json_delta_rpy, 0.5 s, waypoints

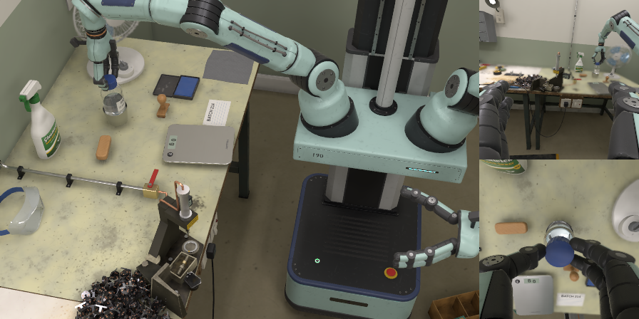R 107 -862 189, -4 0 -100, -100 -8 4, 35, tips 0 -31 176, 15 25 177, -15 28 177. L 584 55 287, -3 -100 -7, -99 2 14, 152, tips 0 92 177, 15 -91 178, -15 -91 178. Camera 1532 -130 1476, -66 -14 -73, -20 98 -1

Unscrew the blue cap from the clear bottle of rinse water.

{"right": {"position": {"x": -14.0, "y": -1.1, "z": 2.1}, "rotation": {"roll": 0.2, "pitch": -3.8, "yaw": 0.0}, "grip": 0.14, "thumb": {"thumb_x": 0.0, "thumb_y": 32.8, "thumb_z": -13.9}, "index": {"index_x": 0.0, "index_y": -25.5, "index_z": -9.9}, "middle": {"middle_x": 0.0, "middle_y": -27.8, "middle_z": -10.9}}, "left": {"position": {"x": -0.3, "y": -0.5, "z": 0.3}, "rotation": {"roll": 0.0, "pitch": 0.0, "yaw": -0.1}}}
